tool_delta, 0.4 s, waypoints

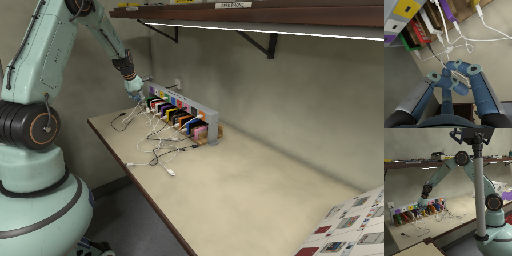R -267 398 1081, 15 91 39, -35 42 -84, 13, tips 0 29 103, 7 0 143, -7 0 143. Base. Camera 536, 0 46 89, 100 -1 0

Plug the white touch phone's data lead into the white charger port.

R507566455495510525487t500501500i491499495m509499495 B500500500
